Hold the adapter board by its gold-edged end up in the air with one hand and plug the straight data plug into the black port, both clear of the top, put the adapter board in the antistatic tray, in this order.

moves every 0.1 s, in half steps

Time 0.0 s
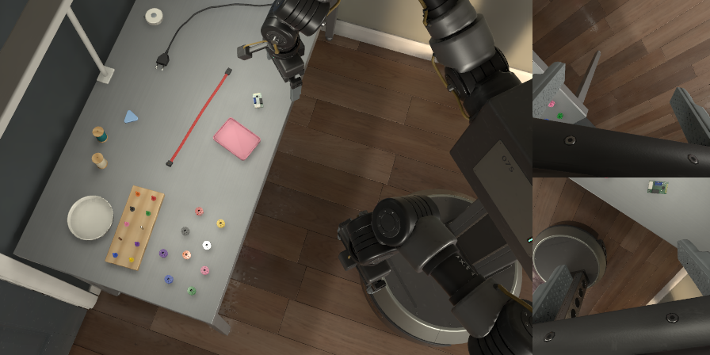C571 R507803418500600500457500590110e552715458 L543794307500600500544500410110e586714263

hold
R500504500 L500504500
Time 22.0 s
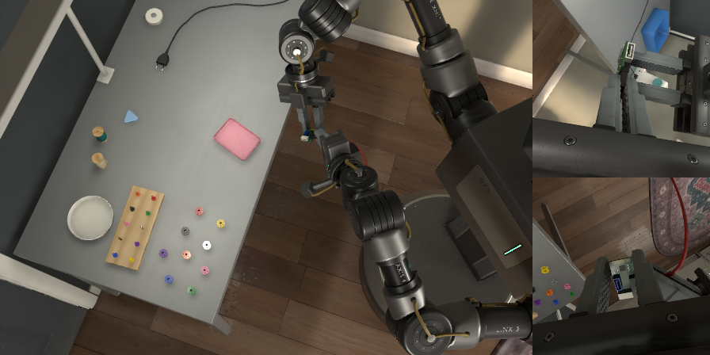C571 R524801383519582447587461470024e565745465 L527796379471557577480418553005e569784276

L509496496
hold
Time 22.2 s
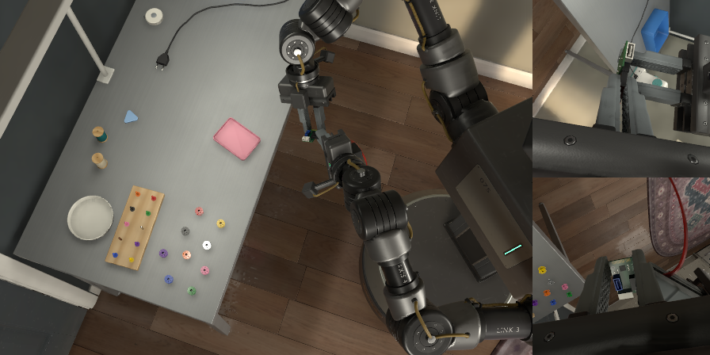C571 R525801382520582446587460471024e565745465 L528796379471557577480418553005e569784275

hold
L504498498
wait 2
L502500499
L498500501500502500519
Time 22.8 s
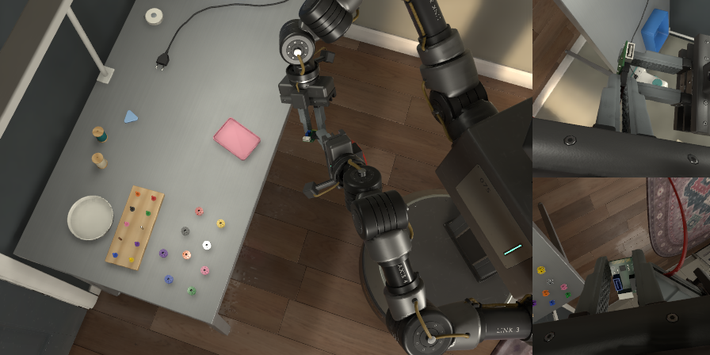C571 R525801382520582446587460471024e565745465 L528796379471557577480418553005e569784275

hold
hold
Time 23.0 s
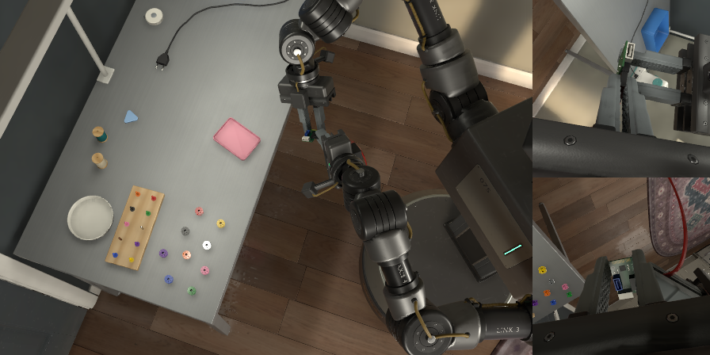C571 R525801382520582446587460471024e565745465 L527796379471557577481418553010e569784276

hold
hold
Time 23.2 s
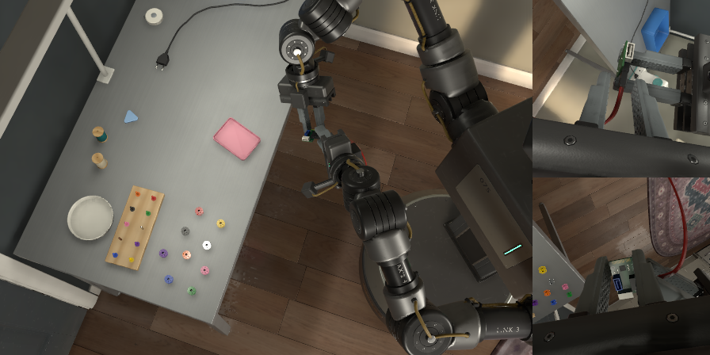C571 R525801383519582447587460471024e565745465 L527796379471557577481418554024e569784276

hold
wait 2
L508486480500500500516
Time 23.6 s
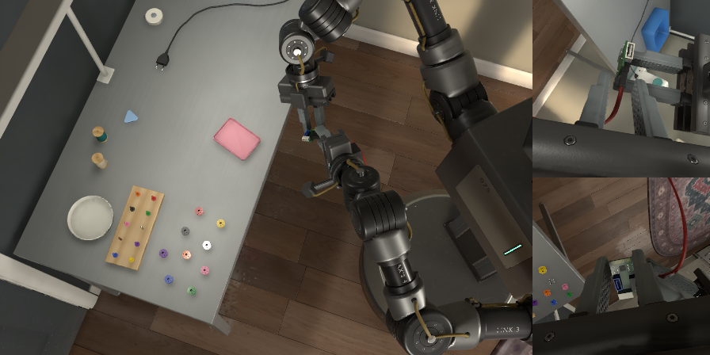C571 R525801383519582447587460471024e565745465 L528796379471557577481418554024e569784276

L516470459e507478463
L522454439e516456437
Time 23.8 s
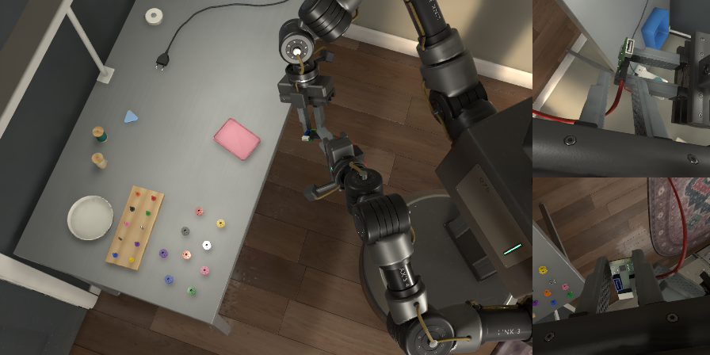C571 R525801383520582446587460471024e565745465 L529794375471557577481418554031e570783272

R500498500501500502500 L526448430e521452432
R493496512506496508500 L526452434
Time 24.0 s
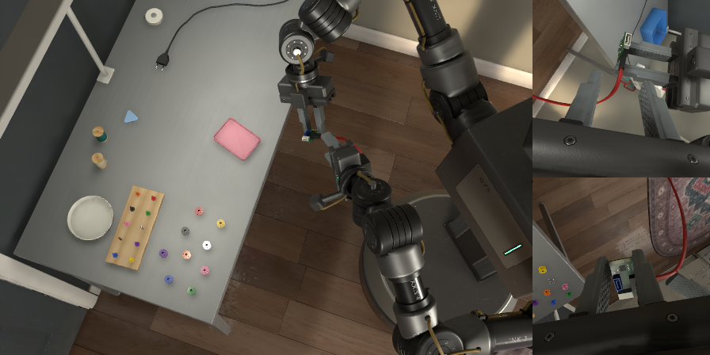C571 R525801383519582447587461471024e565745465 L531789368471557577481418554040e572778265

R484492527511490515500 L520462448
R476486542519482522500 L510478471
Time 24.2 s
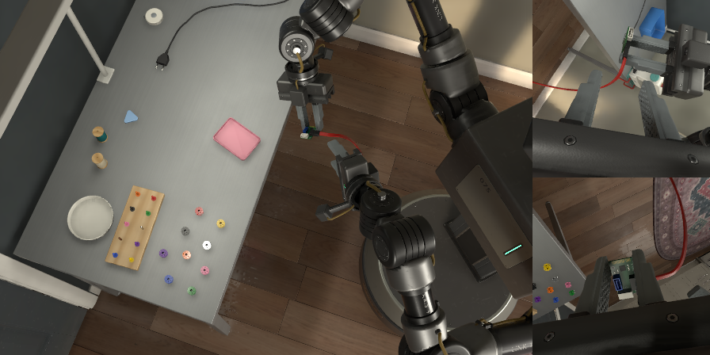C571 R523801385517585450590466472024e566742463 L534784363471557577481418553040e573775260

R470484554525478528500
R463484566529474533500e531436448
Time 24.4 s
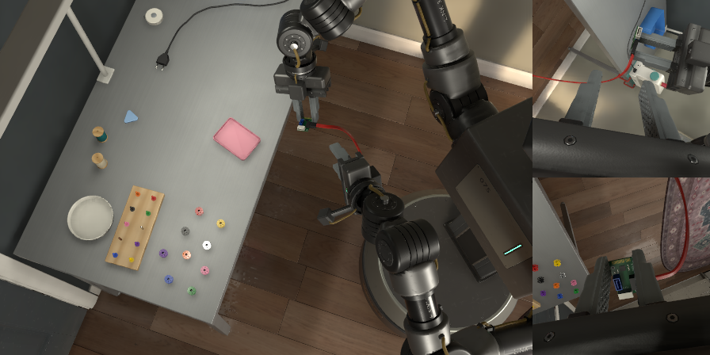C571 R520799390512590458594476477024e569735459 L534783361471557577481418554040e574775259

R459482573534470535500e521448452
R457484578538468533500e512458455
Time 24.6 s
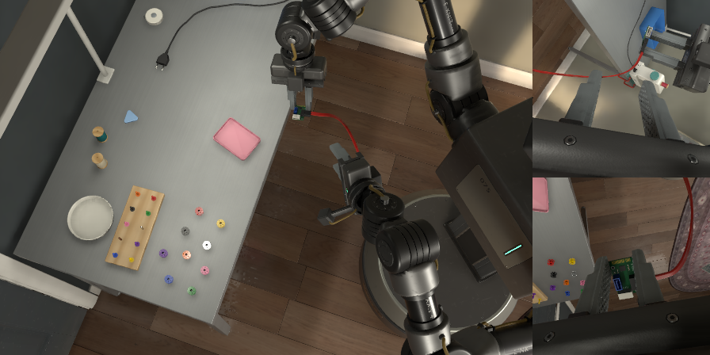C571 R516797398505595469598490485024e572730454 L534783361471557577481418554040e574775259

R457486578540468532500e505468460
R456488581541466529500e500478467
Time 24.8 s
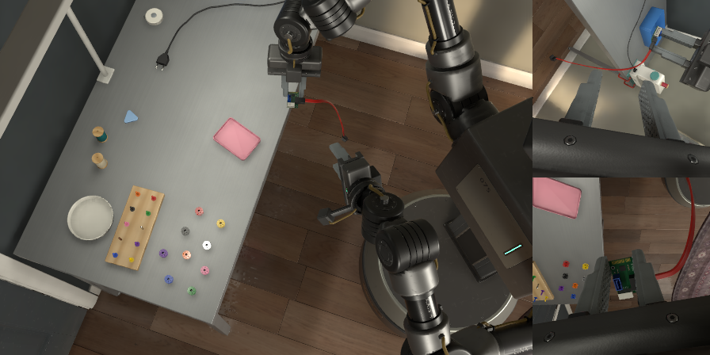C571 R512796405497598481600502495024e573727450 L534783361471557577481418554040e574775259

R456490581544466528500e494486474
R456494581545466525500e496484473
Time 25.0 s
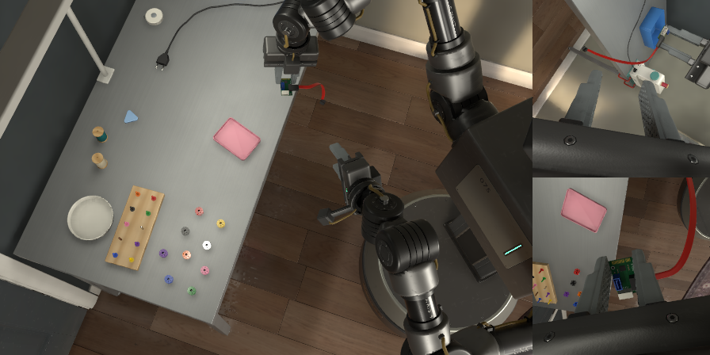C571 R508795413489599494599511508024e572726448 L534783361471557577481418554040e574775259

R454496580546466522500
R456498579547466520500
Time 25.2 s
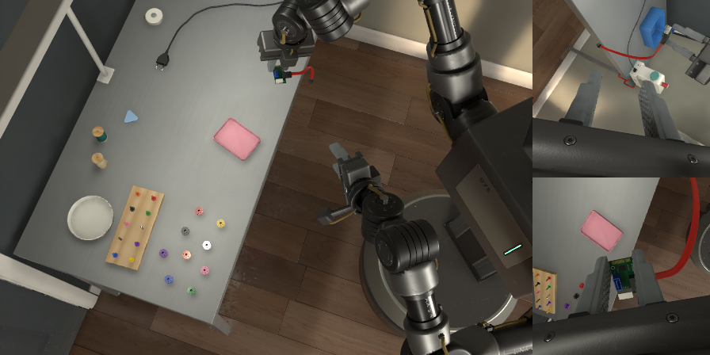C571 R503794421481598508596517522024e573724445 L534783361471557577481418554040e574775259

R455500581548466517500
R455502581550468516500e488504497
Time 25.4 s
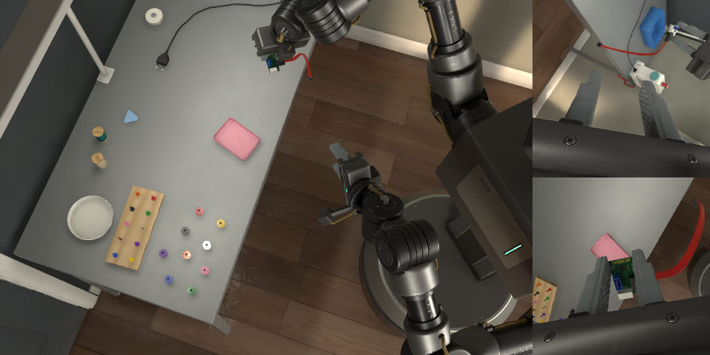C571 R499794429474594521592518536024e573722443 L534783361471557577481418554040e574775259

R455504581549470514500e481512507
R453510578550470512500e479512501
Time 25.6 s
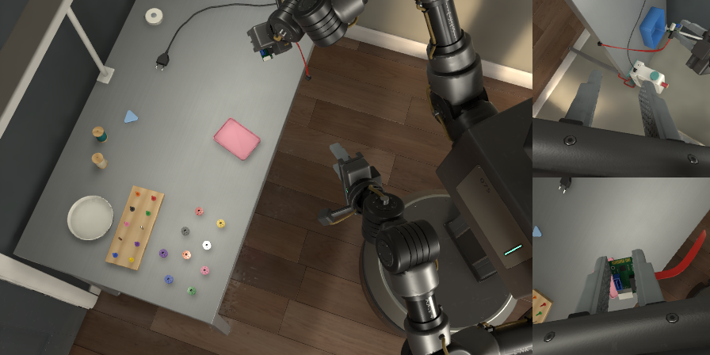C571 R494795437466588533586515548024e571724444 L534783361471557577481418554040e574775259

R453518569550472507500e472508491
R452546538541476503500
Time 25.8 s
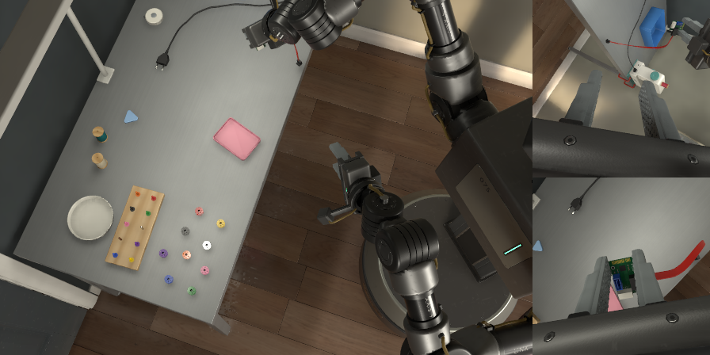C571 R490796445461581543581508558024e568724443 L534783362471557577481418554040e574775259

R453580504525480497500
R459604471507488492500
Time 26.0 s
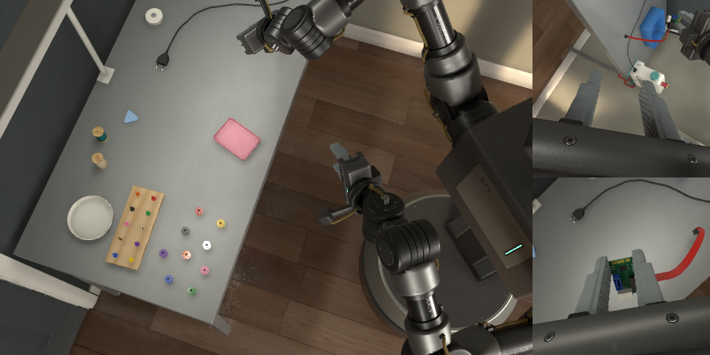C571 R485803446458577549577501564024e562727441 L534783361471557577481418554040e574775259

R469610448492496488500e417554493
R479608437482500484500e421560498
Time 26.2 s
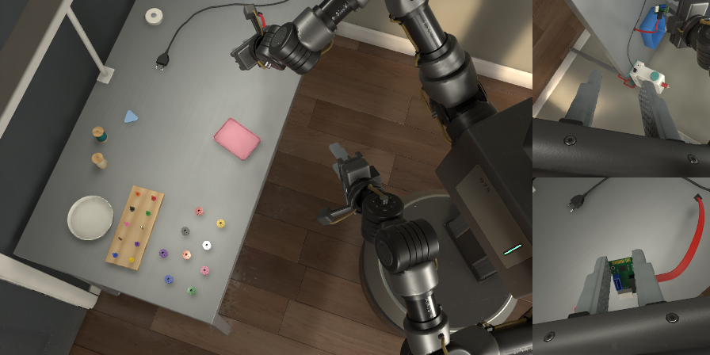C571 R481814441460579547575499566024e553731439 L534784361471557577481418554040e574775259

R482606433476500483500e429560496
R481606432472498478500
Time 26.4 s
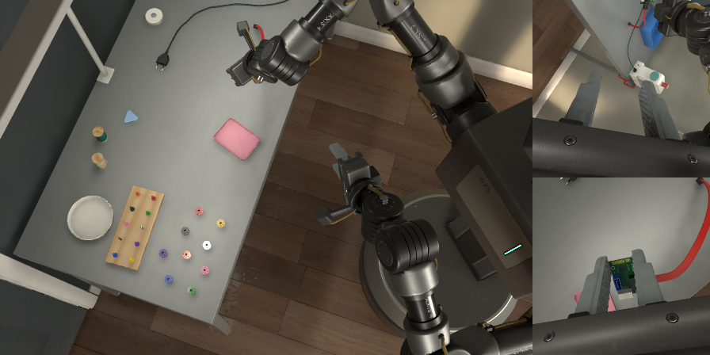C571 R480825435465584541576499565024e546737439 L534783361471557577481418554040e574775259

R481606427468498475500
R480606425464500471500
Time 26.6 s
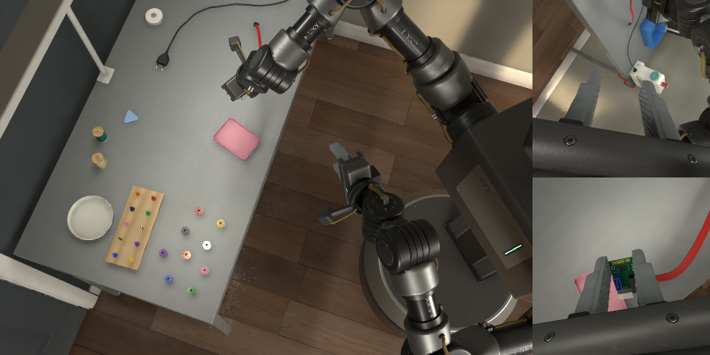C571 R478836428473591532575499566024e540743437 L534783361471557577481418554040e574775259

R483600426463500469500
R483592433464500471500
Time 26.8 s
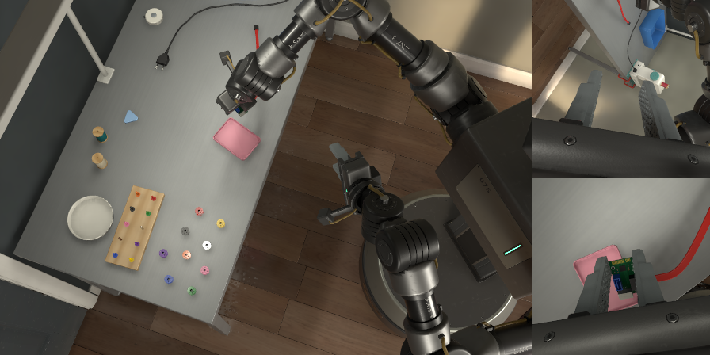C571 R476846420483596520576499566024e534749435 L534783361471557577481418554040e574775259

R487582440468500475500
R488564452474498482500
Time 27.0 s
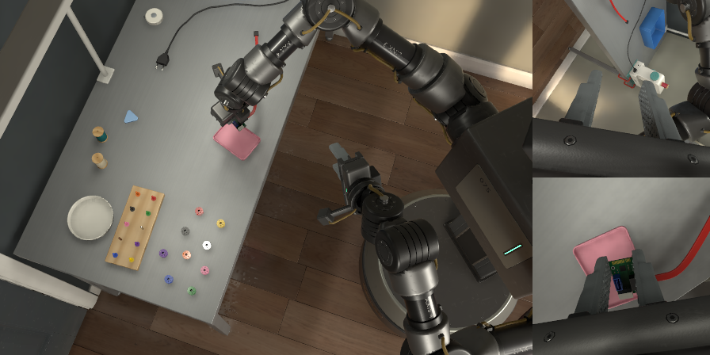C571 R474855414492599510576499566024e529756433 L534783361471557577481418554040e574775259

R491546462480498485500
R496524478488500493500
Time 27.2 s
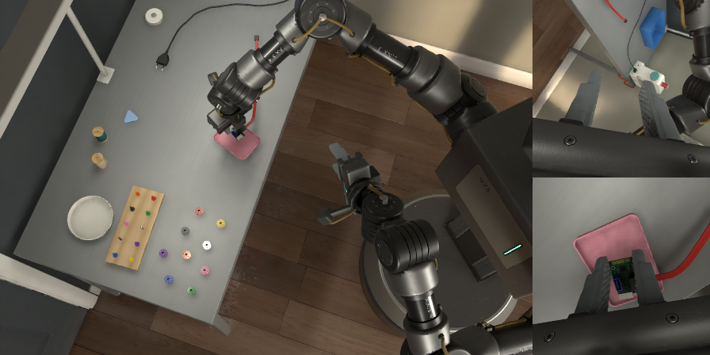C571 R473860410498600502575500566024e526760432 L534783361471557577481418554040e574775259

hold
R502500499
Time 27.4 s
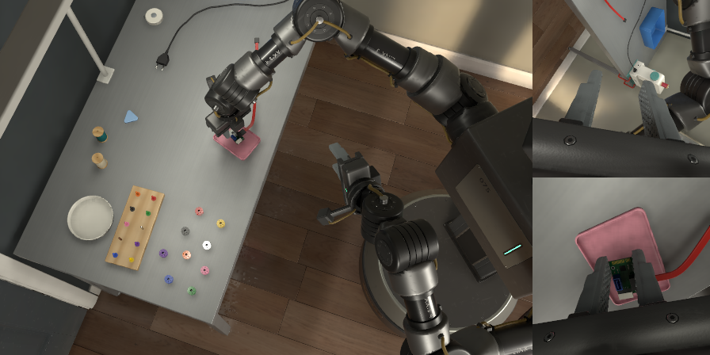C571 R473861409499600500575501566024e526761432 L534783361471557577481418554040e574775259

hold
hold
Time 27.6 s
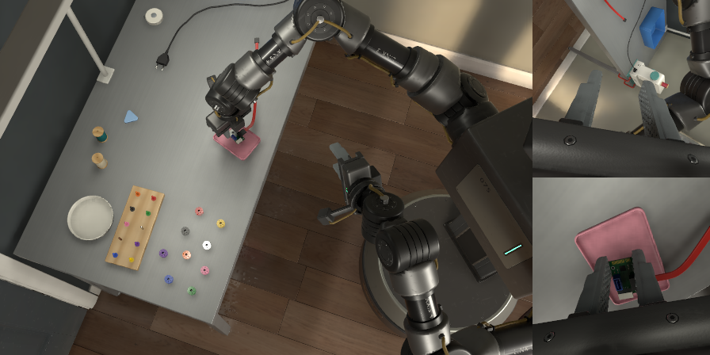C571 R473861409499600500575501566024e526761432 L534783361471557577481418554040e574775259

R499520498499500498500
R497536499498500496500
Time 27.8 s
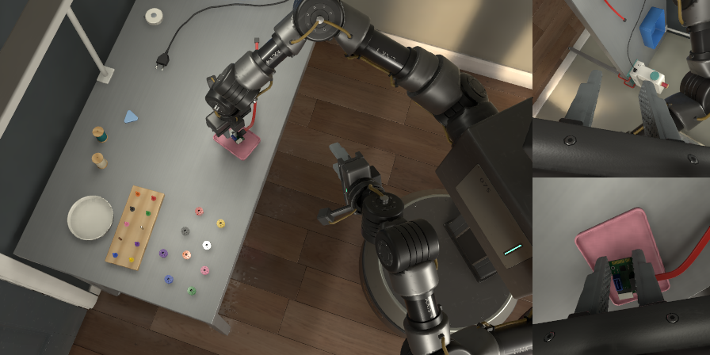C571 R473862409499600500575501566024e525762432 L534783361471557577481418554040e574775259

R497538499
R498524501
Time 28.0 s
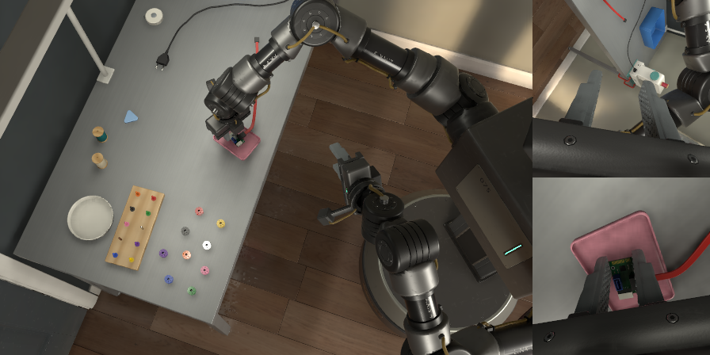C571 R473866409501600499575500566024e524764431 L534783361471557577481418554040e574775259

R502510499
hold
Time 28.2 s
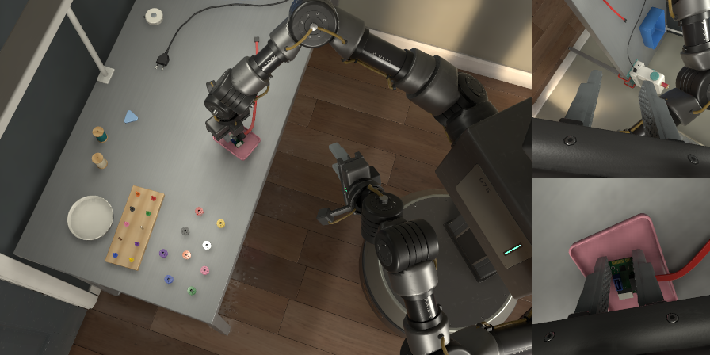C571 R473868409500600499575500566024e523765431 L534783361471557577481418554040e574775259

hold
hold
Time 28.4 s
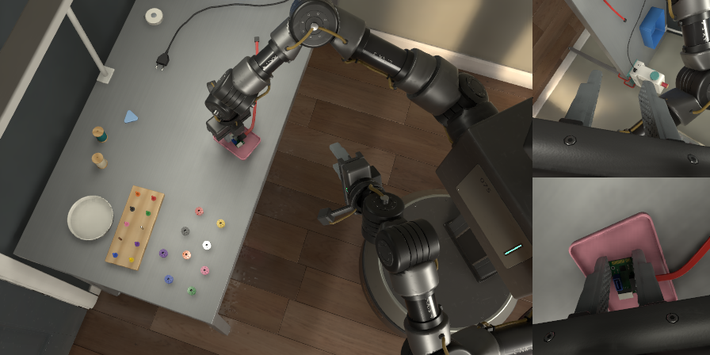C571 R473868409500600499575500566024e523765431 L534783361471557577481418554040e574775259

R500500500500500500511
R500500500
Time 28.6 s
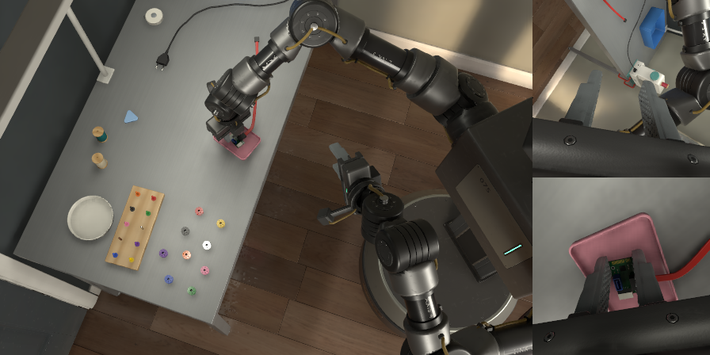C571 R473868409500600499575500566024e523765431 L534783361471557577481418554040e574775259

hold
hold
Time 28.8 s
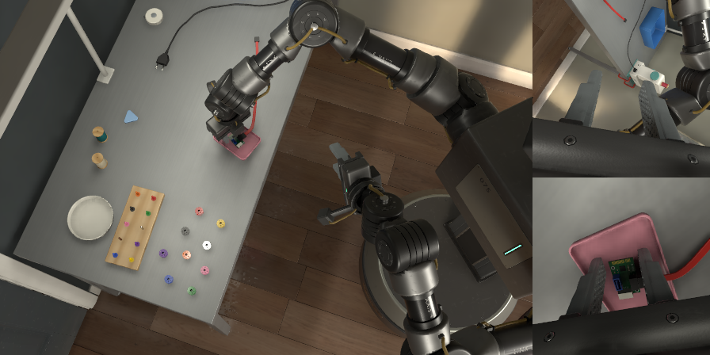C571 R473868409500600499575500566035e523765431 L534783361471557577481418554040e574775259

R500496500
R502478499
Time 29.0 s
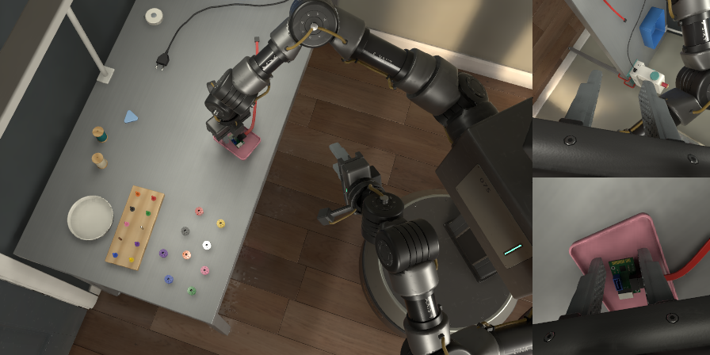C571 R473868409500600499575500566035e523765431 L534783361471557577481418554040e574775259

R504456500
R514430498
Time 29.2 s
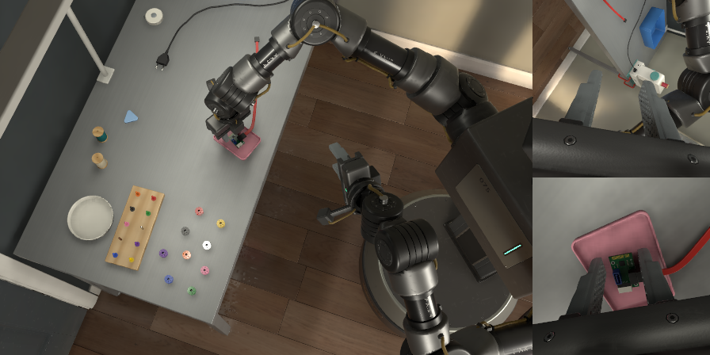C571 R473864409500600499575500566035e525763431 L534784361471557577481418554040e574775259

R528416498
R540412496
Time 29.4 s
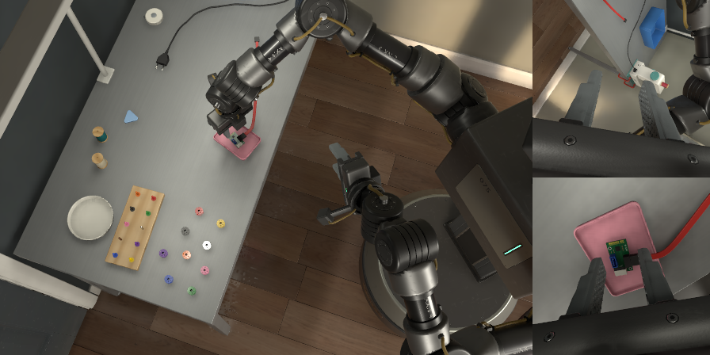C571 R475856409500600499575501566035e528757433 L534783361471557577481418554040e574775259

R545418496
R539432497
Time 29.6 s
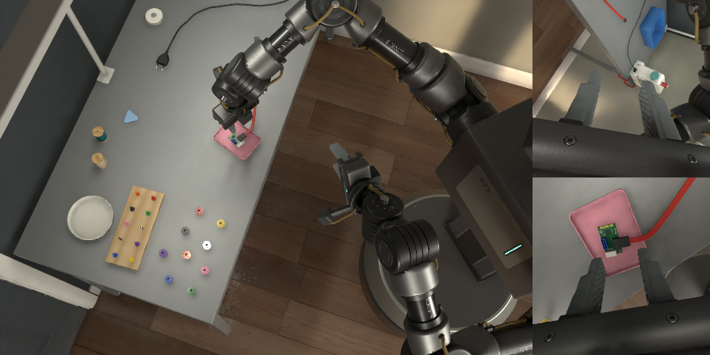C571 R480847409500600499575501566035e532752435 L534783361471557577481418554040e574775259

R530448499
R517472499
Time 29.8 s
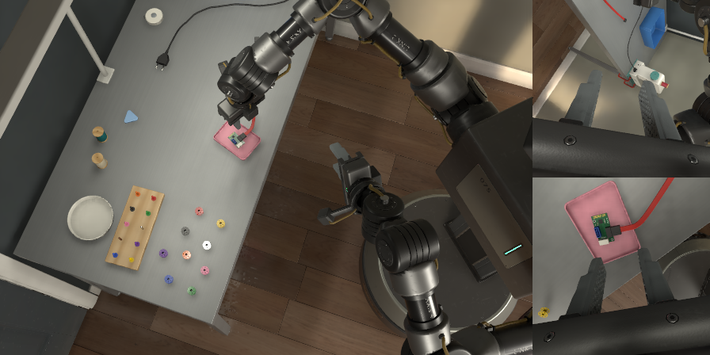C571 R483842408500600499575501566035e536748437 L534783361471557577481418554040e574775259

R506490499 L500500500
hold
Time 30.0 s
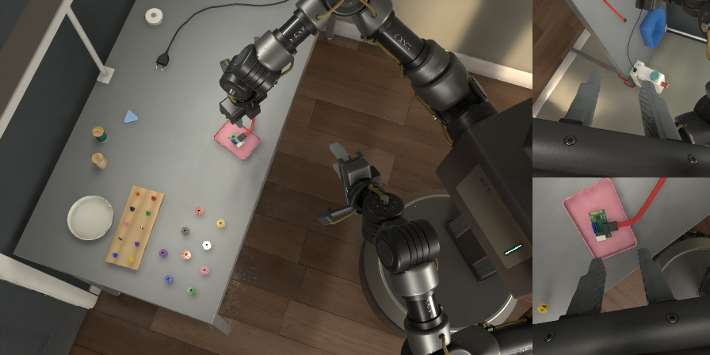C571 R484840408500600499575500566035e536747437 L534783361471557577481418554040e574775259

hold
hold
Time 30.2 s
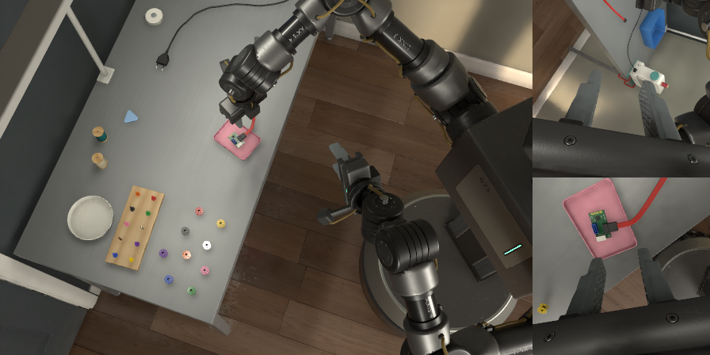C571 R484840408500600499575500566035e536747437 L534783361471557577481418554040e574775259

hold
hold
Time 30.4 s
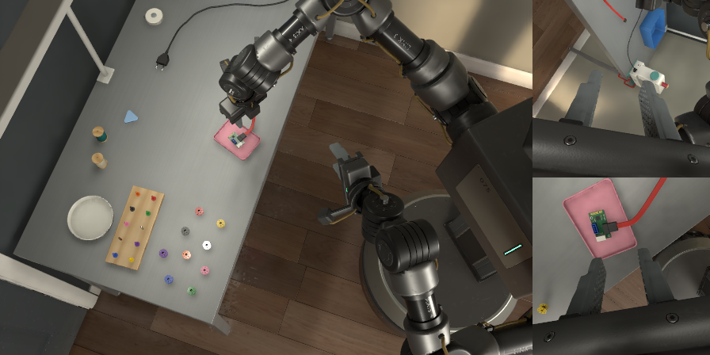C571 R484840408500600499575500566035e536747437 L534783361471557577481418554040e574775259

hold
hold
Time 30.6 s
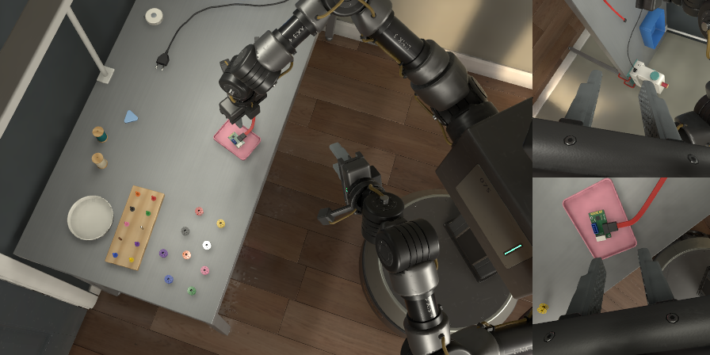C571 R484840408500600499575500566035e536747437 L534783361471557577481418554040e574775259

hold
hold
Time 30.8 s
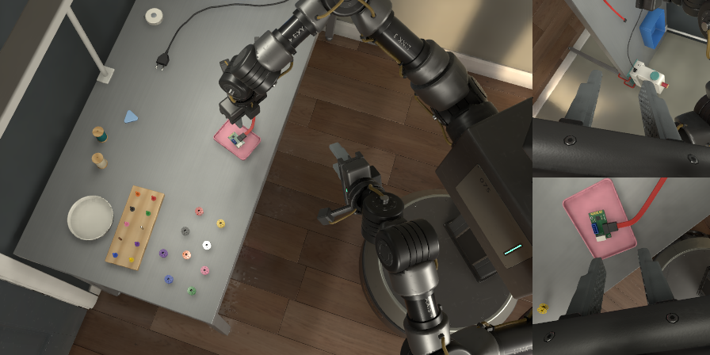C571 R484840408500600499575500566035e536747437 L534783361471557577481418554040e574775259

done
